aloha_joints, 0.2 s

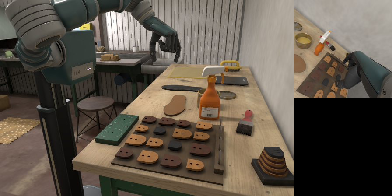R joints 113 35 -84 111 80 -87 68, 508 -8 1179, 0 0 -100, 99 16 0, 41, tips 15 8 124, 15 83 125, 6 44 74, -10 40 66, -21 39 60. Torso joints 695. Camera 781 -703 1314, -42 84 -35, 90 44 -3
[1.967, 0.604, -1.471, 1.936, 1.389, -1.510, 1.182, 0.42, 0.015, 0.008, 0.124, 0.015, 0.083, 0.125, 0.006, 0.044, 0.074, -0.010, 0.040, 0.066, -0.021, 0.039, 0.060, 0.695]

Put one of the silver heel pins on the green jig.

[1.871, 0.684, -1.493, 1.878, 1.341, -1.378, 0.974, 0.25, 0.015, 0.020, 0.124, 0.015, 0.070, 0.125, 0.006, 0.043, 0.075, -0.010, 0.040, 0.066, -0.021, 0.039, 0.060, 0.696]
